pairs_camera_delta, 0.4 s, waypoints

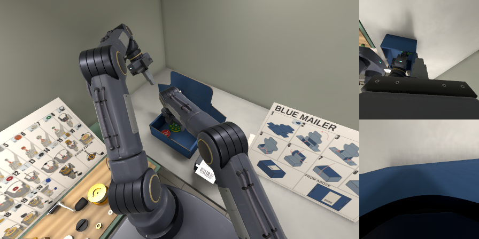R -18 28 794, 8 51 85, 81 46 -36, 73. L -130 -180 746, 47 72 51, 47 -69 55, 0. Base. Head 33 52. Camera 667, 0 -61 -79

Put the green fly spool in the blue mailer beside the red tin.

R: position x=+1 y=+3 z=+4 rotation rx=-0.6 ry=-0.4 rz=-0.1 grip=+15 | L: position x=+0 y=+0 z=+0 rotation rx=-0.8 ry=+0.4 rz=+0.1 | base forward=+0 left=+0 turn_left=+0.0 | head pan=+0.0 tilt=-0.6
